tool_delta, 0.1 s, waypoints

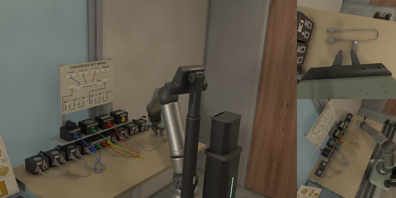R 94 756 1823, 20 87 45, 91 0 -42, 25. Base. Camera 806, 1 28 96, 100 -4 0

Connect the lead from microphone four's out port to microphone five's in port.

R514531508488500520500 B500500500
